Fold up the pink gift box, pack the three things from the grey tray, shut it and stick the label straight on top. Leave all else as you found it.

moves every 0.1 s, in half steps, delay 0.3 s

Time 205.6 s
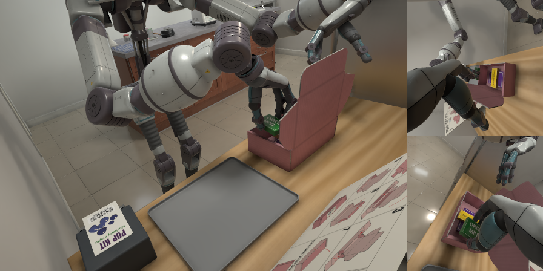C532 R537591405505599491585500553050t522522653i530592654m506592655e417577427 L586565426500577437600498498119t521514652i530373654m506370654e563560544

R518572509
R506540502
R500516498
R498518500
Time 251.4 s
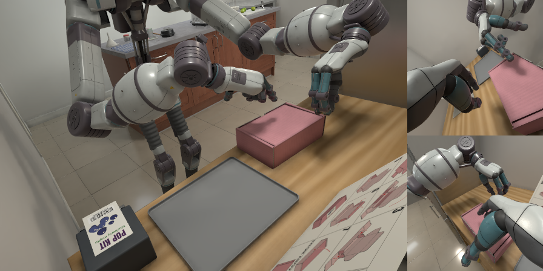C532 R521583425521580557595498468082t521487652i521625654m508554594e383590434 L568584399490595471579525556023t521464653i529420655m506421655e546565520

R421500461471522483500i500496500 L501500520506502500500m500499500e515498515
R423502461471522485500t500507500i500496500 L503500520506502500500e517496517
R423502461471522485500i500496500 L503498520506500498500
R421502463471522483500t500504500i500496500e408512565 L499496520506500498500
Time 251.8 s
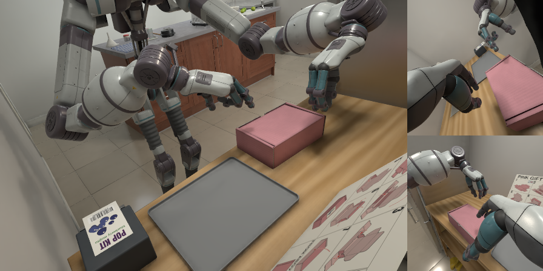C532 R506583417536585538588482457071t521495654i521617655m508554593e366592439 L567583402492596475579522557023t521464653i529420655m506421655e547566522

R421502463471522483500t500505500i500496500e415516575 L499496520506500500500t500501501i501499500
R421504461471522483500i500496500e423516581 L501496520506502500500
R423504461471522483500t500505500i500496500 L503496520506502498500t500501500
R425506461471522483500i500496500 L501500520508502498500
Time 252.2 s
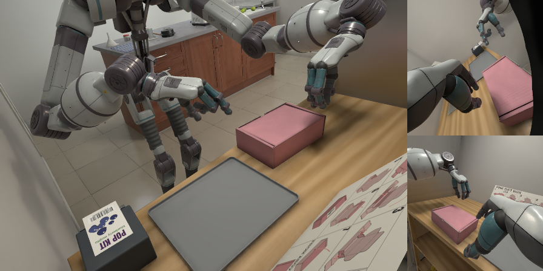C532 R491583408550585514578463449062t521502654i521612655m508554593e346594449 L568583407493597479580518557024t521464653i529420655m506420655e549565525

R425506461471524483500t500505500i500496500 L499500520508500500500
R424504459471524483500t500507500i500496500 L499496518506500500500i500500499m500499500
R424508459471524483500t500509500i500496500 L501496518506500498500
R424508459471524485500t500509500i500496500 L501498520506502498500
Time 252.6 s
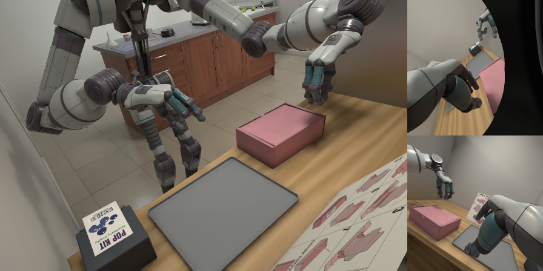C532 R475583399560579489564444448054t521507654i521607655m508554593e331596466 L568583411494598483581515557025t521465653i530419655m506420655e550566527

R426512459471524483500t500503500i500495500 L501498520506502498500i500499500
R428516457471524483500t500503500i500495500 L501498520506500498500
R430524453471524483500t500504500i500494500 L501498518506500498500
R434532450471524485500t500508500i500495500 L501498518506500500500
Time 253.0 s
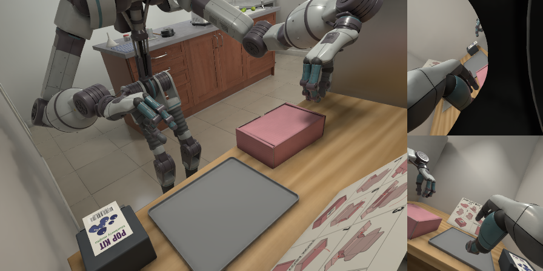C532 R458583389565565461547425453041t521517654i521602655m508554593e323600488 L568582416495599487581512557026t521465653i530420654m506419655e552566529

R440540450473522485500t500509500i500494500 L501498518508502500500t500501500i500499500m500499500
R442542448473522485500t500509500i501495500 L501498518
R442542448475522485500t500504500i501493500 L501496518506502498500
R442542448475522485500t500503500 L501498520506500498500
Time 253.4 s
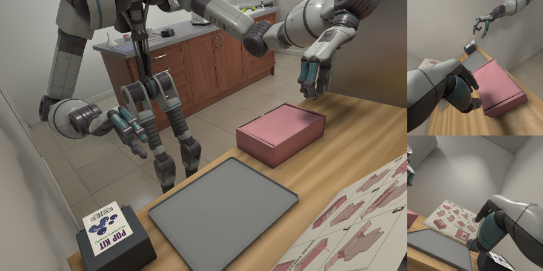C532 R445586380564550442533414461035t522520654i521597655m508554593e322602498 L568581419496599491581509557026t521465653i530419654m506419655e553566531

R444542448473520485500t500504500i500493500 L501496520508500498500
R444542448473520485500i500494500 L503498520
R448540450476520487500t500505500i500494500e542520490 L501498518506502500500
R467526467486514491500t500505500i501494500e532516493
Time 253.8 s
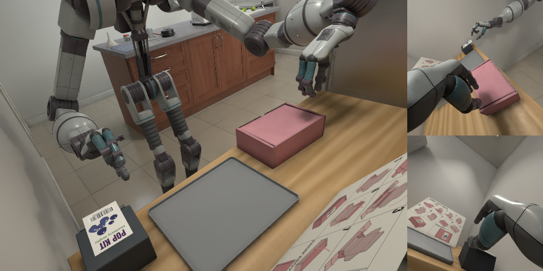C532 R431594367558529424517404476023t521528654i523589655m508554593e328606503 L568581424497600495582505557028t521466653i530418654m506418655e554566533

Rt500504499i500496499m500500499e516508497 L500498504502500500500
Rt501511497i502489497m500500497
R502498502500502500500t500501500i500499500m501500500
Rt500504499i500496499m500500499
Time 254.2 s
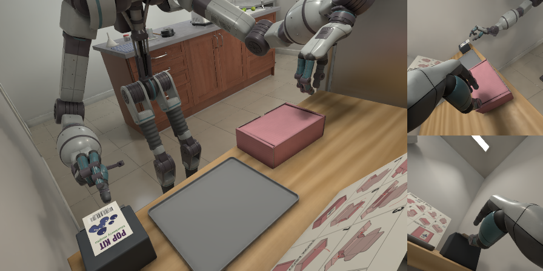C532 R422600359551514415507401488015t522533654i523583655m508554593e333609501 L569580427498600499583503556028t521466653i530418654m506418655e555566534

Rt500507498i501493498m500500496
R500500498t499498501i499503501m500500501
R500500498i499505502
R500500496m500500503 L500498498
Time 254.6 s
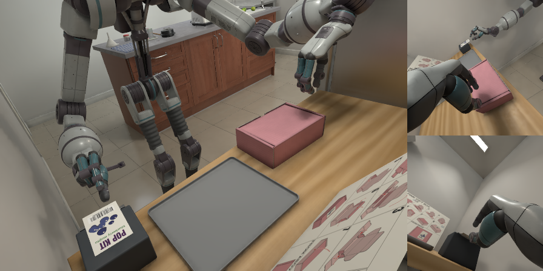C532 R422600359550514415507401488008t522538653i524578654m509554592e334609502 L569580427498600499582502557028t521466653i530418654m506418655e555566534

hold
hold
hold
R501508466
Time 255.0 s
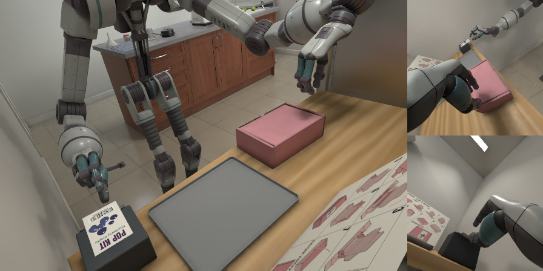C532 R422600359550514415507401488010t521537653i523580655m509554593e334609502 L569580427498600499582502557028t521466653i530418654m506418655e555566534

R502516436500502500500
R506514432
R512512454
R509504478
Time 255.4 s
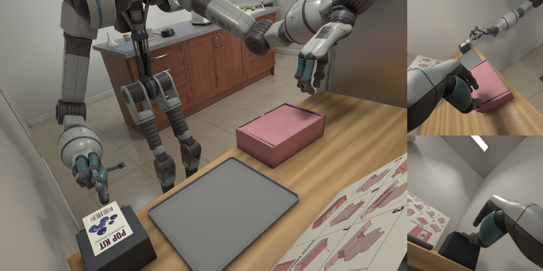C532 R422601357550514415507401488010t521536654i523580655m509554592e334609500 L569580427498600499582503557028t521466653i530418654m506418655e555566533

hold
R500498502
Rt500504500i500497500
Rt501507500i501494500
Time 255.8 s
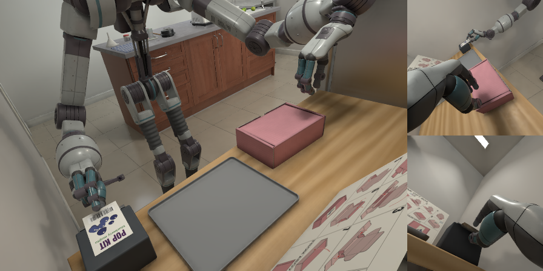C532 R424603346550514414507401488010t521536654i523580655m509554592e338609490 L569580426498600499582502557028t521466653i530418654m506418655e555566534

hold
Rt500506500i501494500
Rt500505500i501494500
Rt500505500i501494500
